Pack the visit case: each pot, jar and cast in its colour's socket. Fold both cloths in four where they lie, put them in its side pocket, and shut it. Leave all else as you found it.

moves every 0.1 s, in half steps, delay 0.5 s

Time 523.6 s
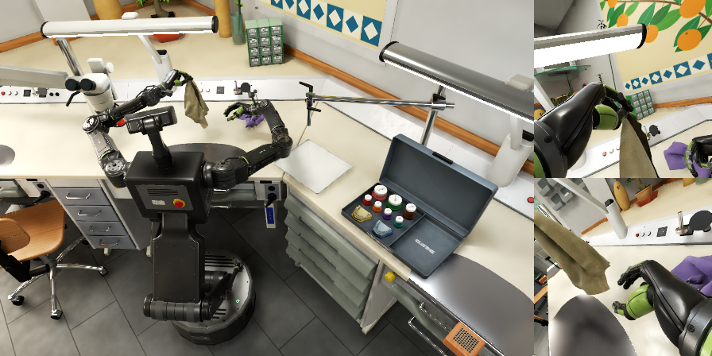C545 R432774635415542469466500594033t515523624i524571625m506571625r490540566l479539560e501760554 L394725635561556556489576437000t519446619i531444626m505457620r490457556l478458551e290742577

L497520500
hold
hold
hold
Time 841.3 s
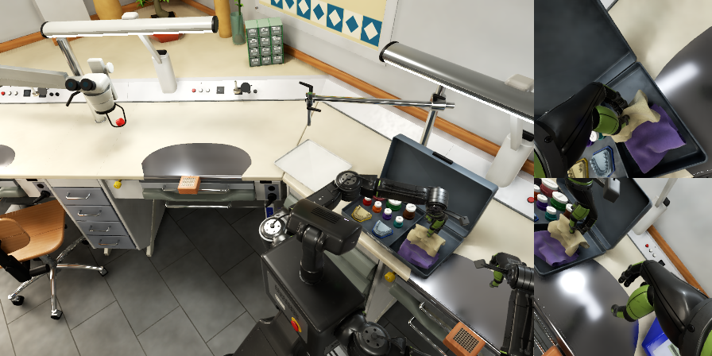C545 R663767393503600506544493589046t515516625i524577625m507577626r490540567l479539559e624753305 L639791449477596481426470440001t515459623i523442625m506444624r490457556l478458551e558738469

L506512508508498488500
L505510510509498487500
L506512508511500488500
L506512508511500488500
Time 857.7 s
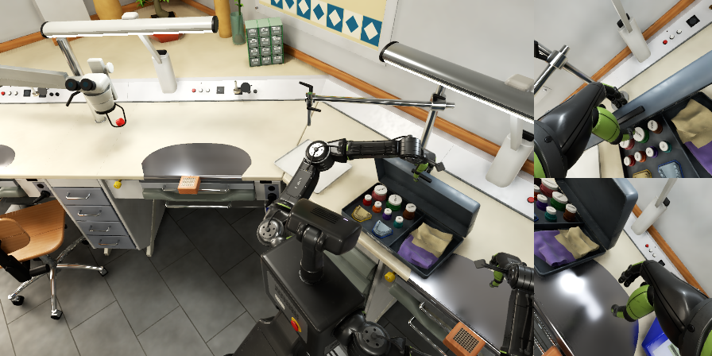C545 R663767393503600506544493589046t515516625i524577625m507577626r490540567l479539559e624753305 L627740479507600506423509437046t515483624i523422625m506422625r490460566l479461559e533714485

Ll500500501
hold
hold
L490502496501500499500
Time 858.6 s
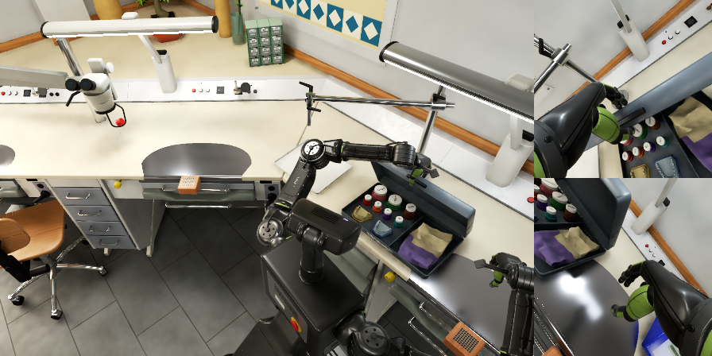C545 R663767393503600506544493589046t515516625i524577625m507577626r490540567l479539559e624753305 L623742476509599508423512437045t515483624i524423625m506423625r490460566l479461560e529714487

L473516482504500496500e485500508
L473518482505500494500t500501500i500499500m500499500e486498506
L476520482505500494500e489502506
L475522483504500496500t500501500i500499500e492504506
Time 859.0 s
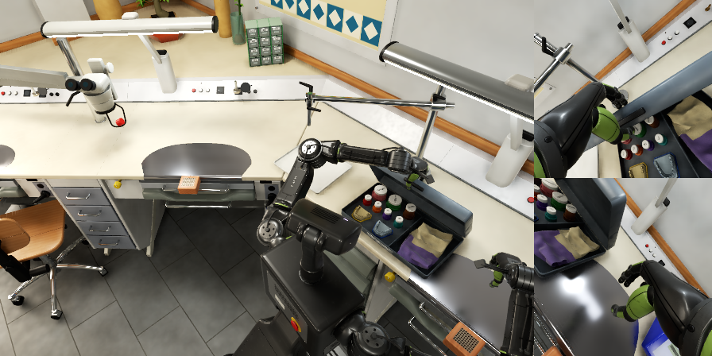C545 R663767393503600507544493589046t515516625i524577625m507577626r490540567l479539559e624753305 L619744473512599510424516438045t515483624i524423625m506423625r490460566l479461560e526715490

L475522483504500496500t500501500
L478520483505500494500t500502500i500498500m500499500
L479524484504500496500
L478526486504500496500m500498500
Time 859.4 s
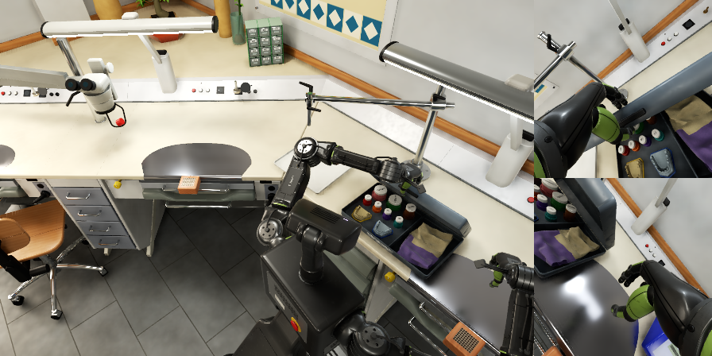C545 R663767393503600507544493589046t515516625i524577625m507577626r490540567l479539559e624753306 L614748469517598514424522438046t515483624i524423625m506422625r490460566l479461560e523715491

L478526486505500494500t500501500
L479524487505500494500t500501500i500498500m500498500
L479526487504500496500m500499500
L481526486504500496500t500502500i500498500m500498500
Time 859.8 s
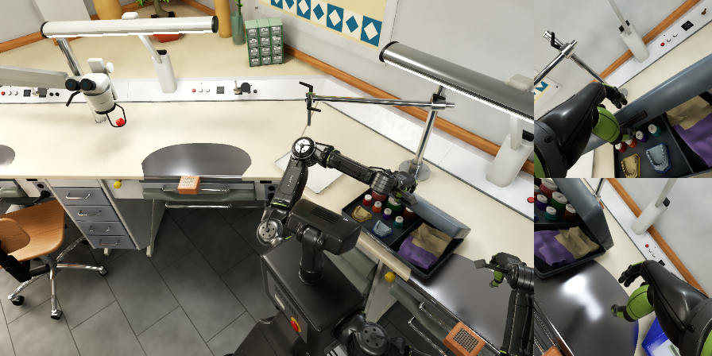C545 R663767393503600507544493589046t515516625i524577625m507577626r490540567l479539559e624753306 L609753465521596517425527439049t515485624i524422625m506422625r490460566l479461560e522716493

L482528487505500494500m500499500
L484530488505500494500t500502500i500498500m500498500
L485530490505500494500t500502500e508508500
L484530491505500494500t500502500i500498500m500498500e510508498
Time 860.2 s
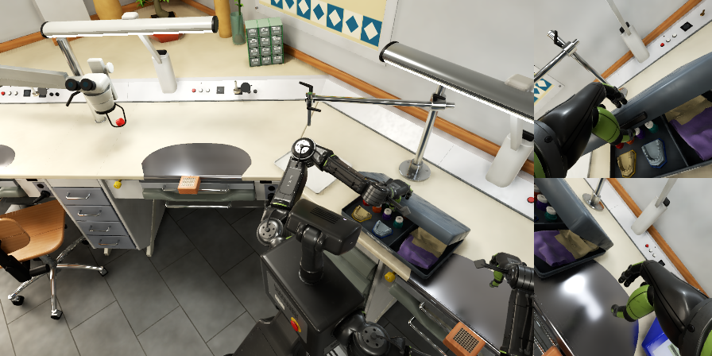C545 R663767393503600506544493589046t515516625i524577625m507577626r490540567l479539559e624753306 L605759462525595520427532440052t515487624i524420625m506420625r490460566l479461560e521718494

L484530491505500494500e511510499
L487532491504500496500t500502500i500497500m500497500
L488532492504500496500
L488532492504500493500t500502500i500497500m500497500
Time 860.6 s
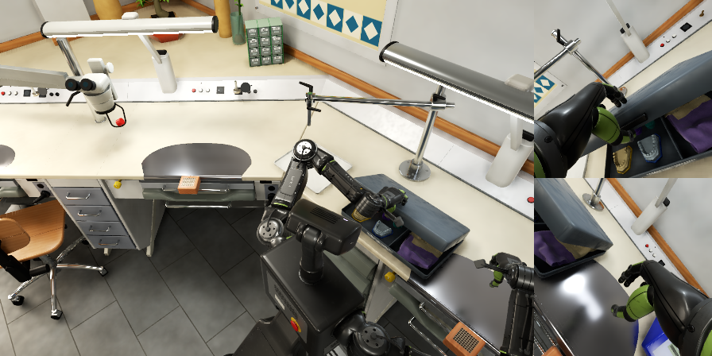C545 R663767393503600506544493589046t515516625i524577625m507577626r490540567l479539559e624753306 L602766459529593524428537441057t515490624i524418625m507418625r490460566l479461560e523720494

L488532495504500493500
L488532495505500494500i500498500m500498500
L493524496t501499501
L494514497503500497500t501498501
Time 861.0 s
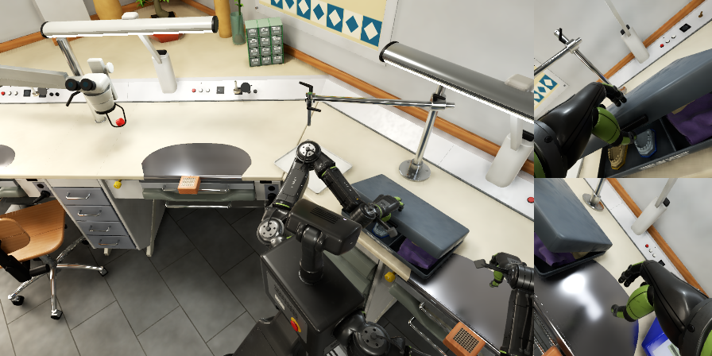C545 R663767393503600507544493589046t515516625i524577625m507577626r490540567l479539559e624753306 L600773457533591527430542443064t515494624i524415625m507415625r490460566l479461560e526723494

Lt501497501
L497500500t501495500
Lt500495500
Lt500494500
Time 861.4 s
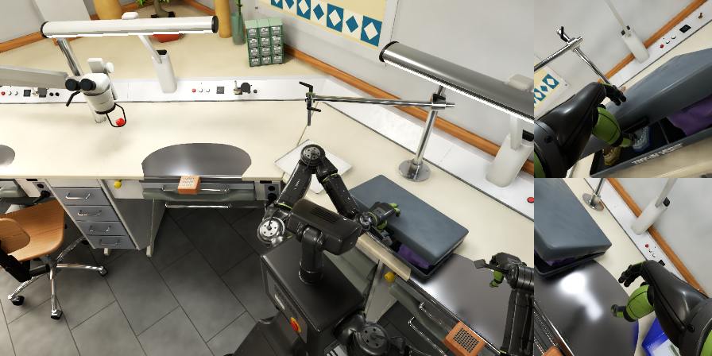C545 R663767393503600506544493589046t515516625i524577625m507577626r490540567l479539559e624753306 L598780456537588530431547445069t515497624i524413625m507413625r490460566l479461560e529728493

L499498501t500495500m500499500
L499502501
L497508500501500499500t500496500i500498500m500498500
L497514500503500497500e508506497
L496520499503500497500t500499500i500497500m500497500e511510497
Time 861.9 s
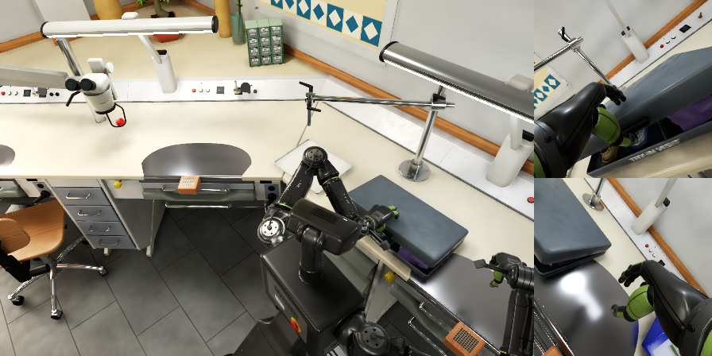C545 R663767393503600506544493589046t515516625i524577625m507577626r490540567l479539559e624753306 L598781456538588530432548445070t515497624i524412625m507412625r490460566l479461560e530728493

L496522499504500496500e514510494
L496522499t501501500i500497500m500497500
L497520500503500497500t501501501
L497516503503498497500t501502501i500498500m500498500
L497514503503498497500
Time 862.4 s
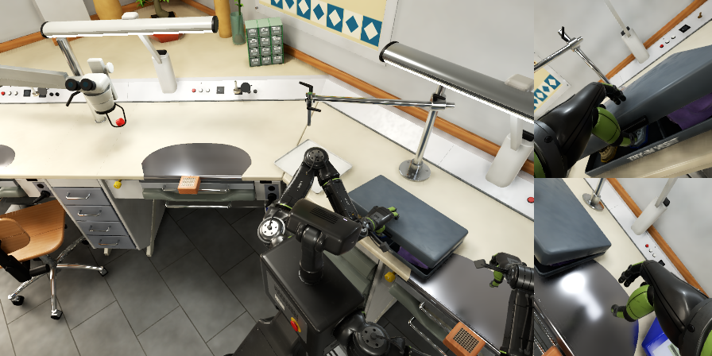C545 R663767393503600506544493589046t515516625i524577625m507577626r490540567l479539559e624753306 L598784456539587531432550446070t515496624i524411625m507410625r490460566l479461560e532730493

L499514501501500496500t500499500i500498500m500498500
L499514501
L499512501503500497500t500497501
L499508501i500499500
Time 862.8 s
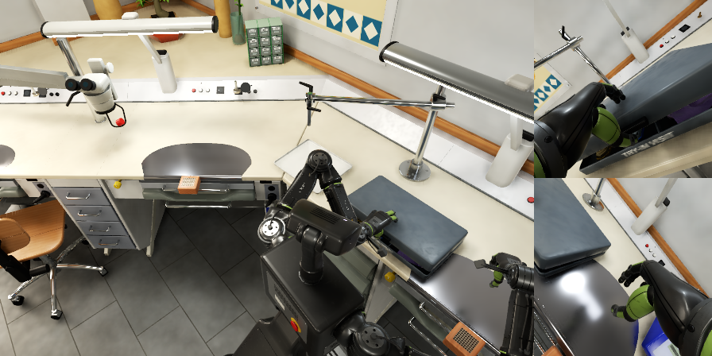C545 R663767393503600506544493589046t515516625i524577625m507577626r490540567l479539559e624754306 L597788455541585533434552447078t515500624i524407625m507407625r490460566l479461560e534733492

L499504501
L499500501t500494501
hold
Lt501493501
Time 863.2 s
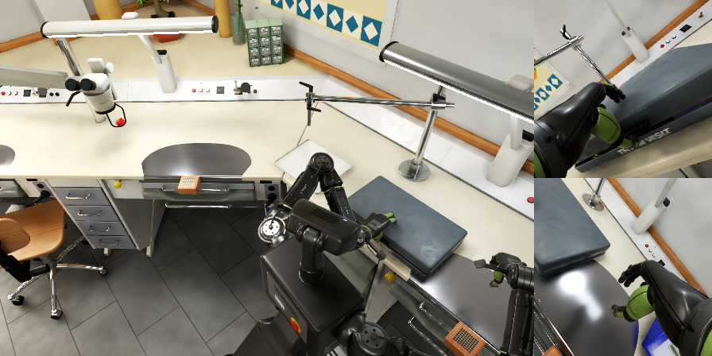C545 R663767393503600507544493589046t515516625i524577625m507577626r490540567l479539559e624754306 L597792456542584534435554447083t515504624i524406625m507405625r490460566l479461560e535735492

Lt501492501
hold
L499500501t501492501
L499502501
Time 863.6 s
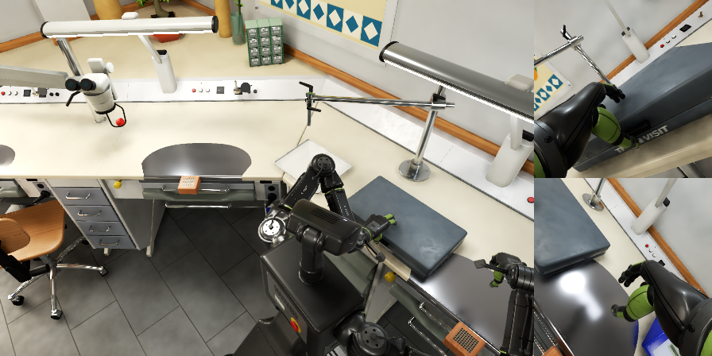C545 R663767393503600507544493589046t515516625i524577625m507577626r490540567l479539559e624754306 L597793455543584535435555447084t515504624i524405625m507405625r490460566l479461560e536736491

L499502504t501493501
L499502504
L499504501
L499504501
Lt500494500
Lt500495500m499500500
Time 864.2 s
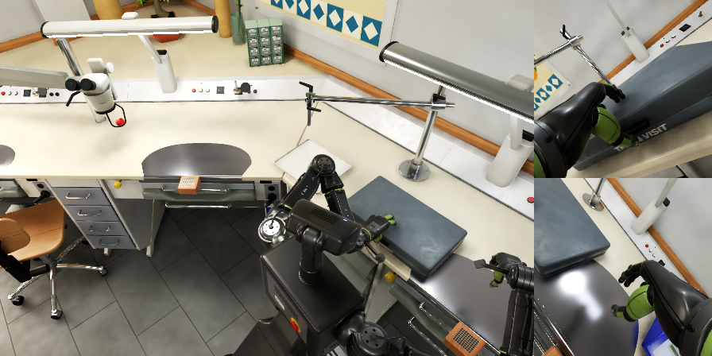C545 R663767393503600507544493589046t515516625i524577625m507577626r490540567l479539559e624754306 L597794455543584535435555447082t515502624i524405625m507405625r490460566l479461560e536737491

hold
hold
R496494499500502500500t500498500i500502500m500502500 L496498502t500499501i500499501m500499501
R493490496500504500500t500496500i500504500m500504500 L494496500499500501500t500501501i500497501m500498501
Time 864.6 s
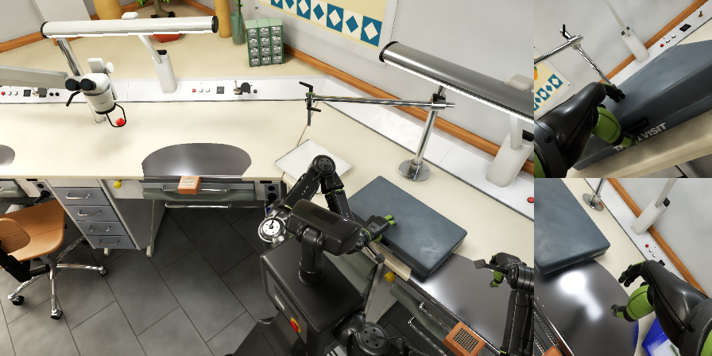C545 R663767393503600507544493589046t515516625i524577625m507577626r490540567l479539559e624754306 L597794455543583535435555447081t515500624i524404625m507404625r490460566l479461560e536737491

R490484491501506499500 L494496497497500503500t499502500m500498500
R485482487501508499500t500495500i500505500m500505500 L493494496t499503501i500497500m500497500
R484480485501508499500i500503500e493486483 L491492495499500501500t499504500
R484478485501508499500t500495500i500504500m500505500 L491494498497500503500t500507499i500496499m500495500
R485478487501508499500i500503500 L493492496496500504500
R485480487501508499500t500495500i500505500m500504500 L491490495496500504500t501506499i500496499m500495500
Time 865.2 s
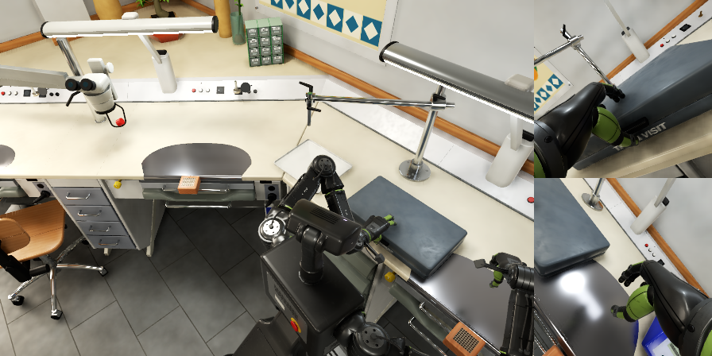C545 R663766392503600507546493589051t515514625i524580625m507580626r490540567l479539559e624753305 L597794455543584535435555447085t516501625i524402626m506402626r490460566l479461560e536737491

R485480487500508500500 L491490495496500504500i500497499e496486502
R485480487500510500500t500495500i500504500m500504500 L491490495496500504500
R485480487501508499500i500503500 L494484497496500504500
R485480487501508499500t500496500i500504500m500505500 L496476499496500504500
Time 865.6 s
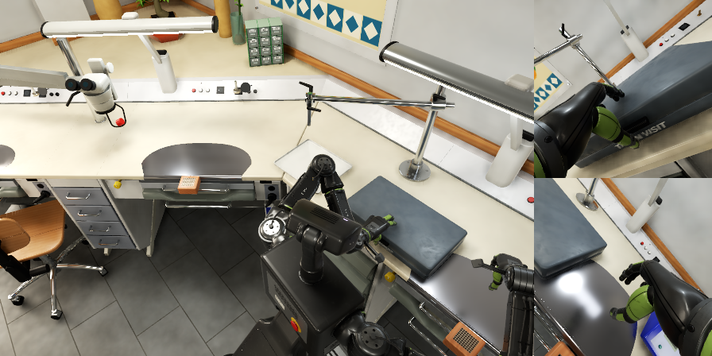C545 R660762389505600508551491585061t515509625i524584625m507585626r490540567l479539559e622751301 L596793454541585533434552446095t515507624i524398625m506398626r490460566l479461560e536736492

R485478487501508499500 L497466500495500506500
R485478487501508499500t500496500i500505500m500505500 L499456501492500509500
R484480485500508500500 L499452504492500509500e473464506
R485480487500510500500t500495500i500505500m500504500 L499450501492500509500
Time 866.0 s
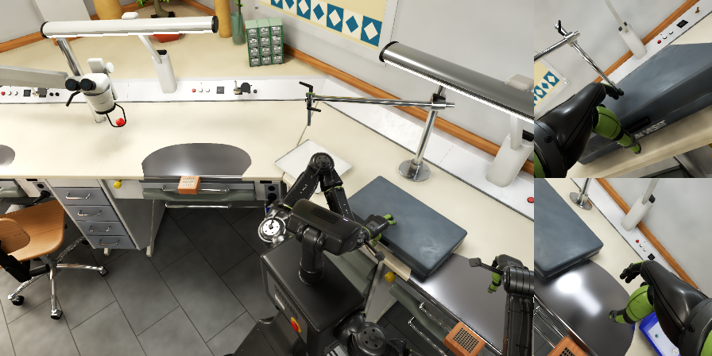C545 R657759386506600508557490582071t515504625i524590625m507589626r490540567l479539559e621749298 L594791453538587531432549445096t516512623i524394624m506394626r490460566l479461560e535734492

R485480487501510499500 L499450501492500509500
R485480487501508499500t500496500i500504500m500504500 L497450506492502509500
R485480487501508499500 L487452521492504509500
R484480488501508499500t501496500i500504500m500505500 L475454537493504507500
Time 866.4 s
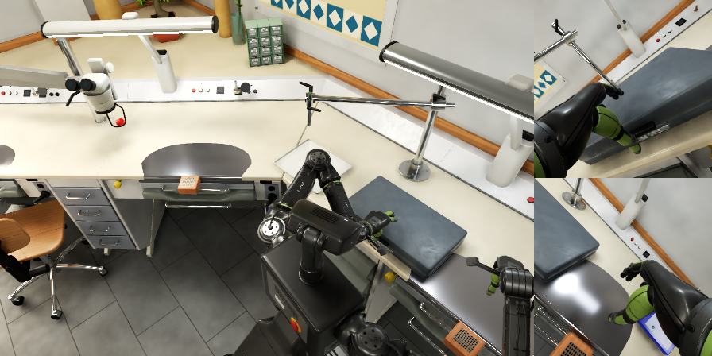C545 R655755383507599509561489578080t515499625i524595626m507595626r490540567l479539559e619748296 L594784453533591527430542443096t515512623i524394624m506394626r490460566l479461560e530728493

R484480488501508499500 L469454544495504506500e424488526
R484480488500508500500t500496498i500503499m500505499 L467454546495506506500e422490521
R484480485500508500500t500497499 L470454546495506506500
R486480485501508499500t500497499i500502499 L471454544495506506500
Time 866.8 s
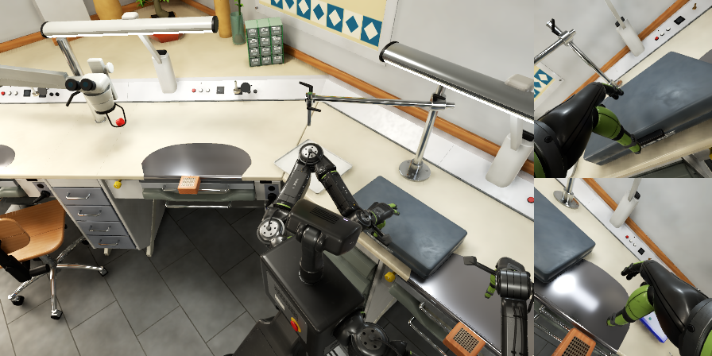C545 R652751380509599509567488574091t514494625i524600625m507599626r490540567l479539559e618747294 L594774454526594522427534441096t515512623i524394624m506394626r490460566l479461560e523723495

R490486491500506500500 L470456543493506507500
R491490495500504500500 L470456543495506509500
R494494497 L470454546496504507500
L471454544495504506500
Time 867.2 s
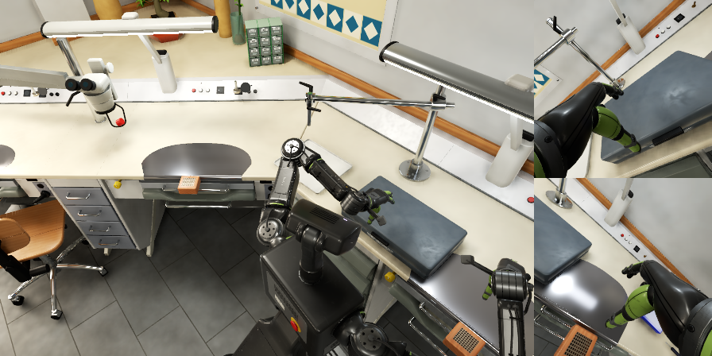C545 R650747377510599509571487569096t515490624i524604625m507605625r490540567l479539559e617745293 L588764463522596517423528443096t515512623i524394624m506394626r490460566l479461560e506721500

L470454543495506506500
L471458541495506506500
L478468531497504506500
L486478519499502504500
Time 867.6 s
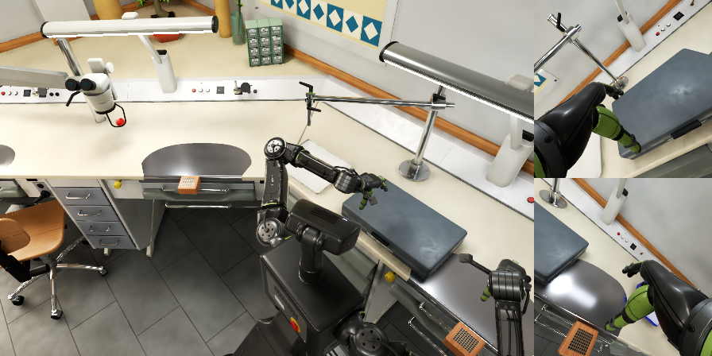C545 R648745375511599509574486566096t515488623i524605624m507606625r490540567l479539559e617745292 L582755472517598512419521445096t515512623i524394624m506394626r490460566l479461560e493723502

L492488509
Le494496497
hold
hold
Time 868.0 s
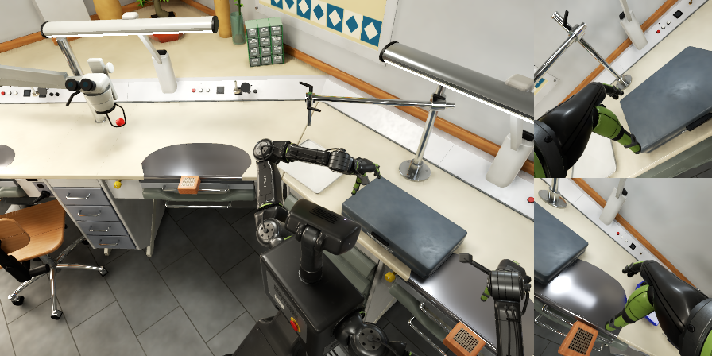C545 R648745375511599509574486566096t515488623i524605624m507606625r490540567l479539559e617745292 L576747481513599508416515447096t515512623i524394624m506394626r490460566l479461560e485724503

hold
hold
L500500497
hold
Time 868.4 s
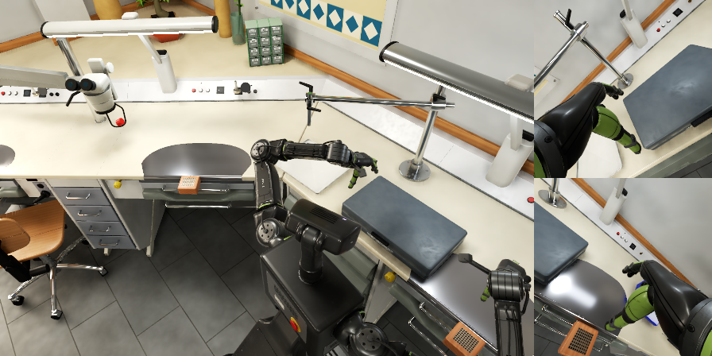C545 R648745375511599509574486566096t515488623i524605624m507606625r490540567l479539559e617745292 L575745483512599507416514448096t515512623i524394624m506394626r490460566l479461560e484724502

hold
hold
hold
hold
hold
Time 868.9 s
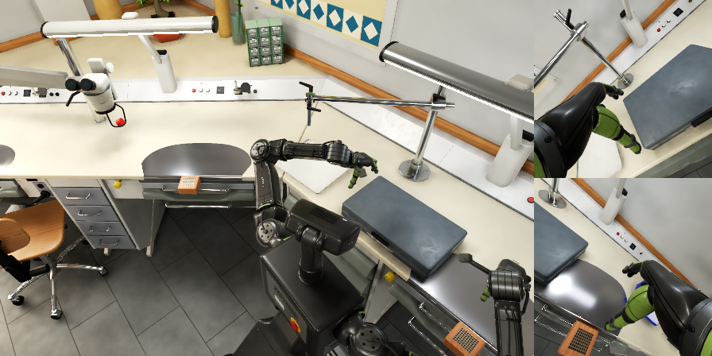C545 R648745375511599509574486566096t515488623i524605624m507606625r490540567l479539559e617745292 L575745483512599507416514448096t515512623i524394624m506394626r490460566l479461560e485724502

hold
hold
hold
hold
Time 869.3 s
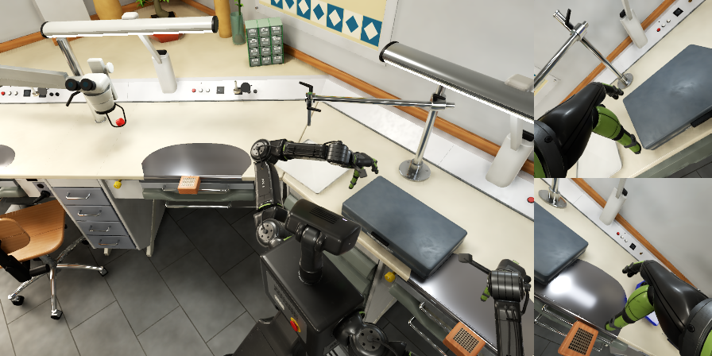C545 R648745375511599509574486566096t515488623i524605624m507606625r490540567l479539559e617745292 L576745483512599507416514448096t515512623i524394624m506394626r490460566l479461560e485724502

hold
hold
hold
hold
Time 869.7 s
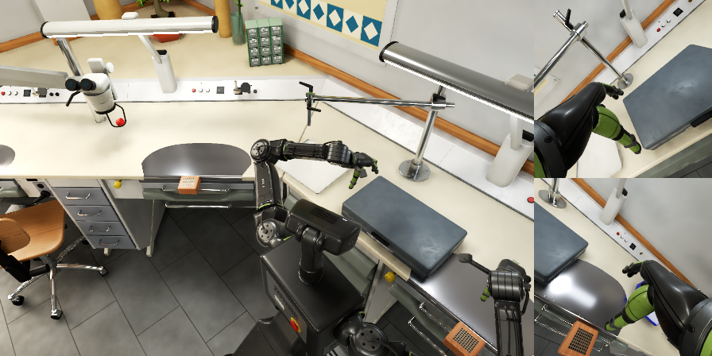C545 R648745375511599509574486566096t515488623i524605624m507606625r490540567l479539559e617745292 L576745483512599507416514448096t515512623i524394624m506394626r490460566l479461560e485724502

hold
hold
hold
hold
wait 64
done
